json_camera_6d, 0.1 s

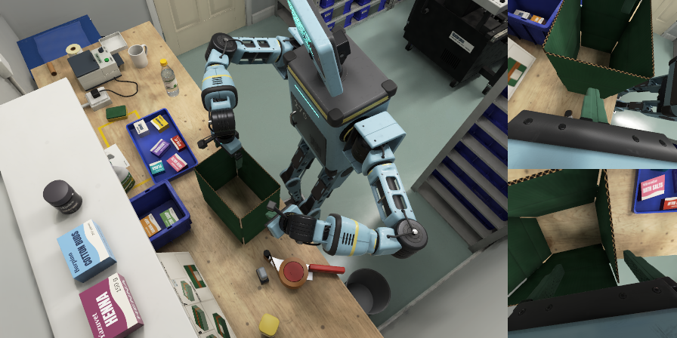R -93 -52 1307, 2 48 88, -66 -66 37, 110. L 55 157 1213, -41 -5 91, 75 -58 30, 0. Base. Camera 1398, -2 -49 -87
{"right": {"position": [-0.093, -0.052, 1.307], "rotation": [-0.755, 0.582, -0.303, -0.656, -0.658, 0.371], "gripper": 0.110}, "left": {"position": [0.055, 0.157, 1.213], "rotation": [-0.515, -0.811, -0.278, 0.753, -0.583, 0.304], "gripper": 0.000}, "base": [0.000, 0.000, 0.000]}

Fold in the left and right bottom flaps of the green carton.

{"right": {"position": [-0.091, -0.048, 1.307], "rotation": [-0.755, 0.582, -0.303, -0.656, -0.657, 0.371], "gripper": 0.110}, "left": {"position": [0.049, 0.152, 1.216], "rotation": [-0.515, -0.811, -0.278, 0.753, -0.583, 0.304], "gripper": 0.000}, "base": [0.000, 0.000, 0.000]}
